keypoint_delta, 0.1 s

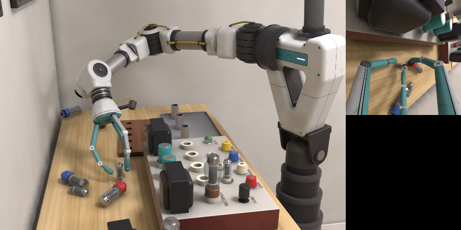R -146 527 1026, 30 75 -59, -41 -46 -79, 45, tips 0 -28 199, 25 15 199, -25 15 200. Base. Camera 570, 0 34 94, 100 1 0

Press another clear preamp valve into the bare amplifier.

R510482476459531559492544542i500501500m500500500 B500500500
